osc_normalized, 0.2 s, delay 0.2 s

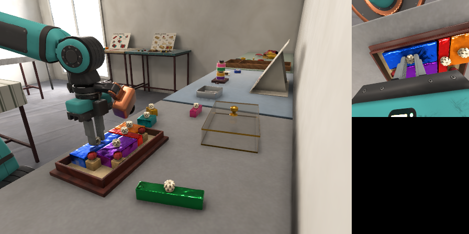R 346 124 859, 0 0 -100, -7 100 0, 21. Camera 807 -220 1137, -47 79 -38, 86 51 -1

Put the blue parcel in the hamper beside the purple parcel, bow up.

[0.000, 0.000, 0.000, 0.000, 0.000, 0.000, 0.31]
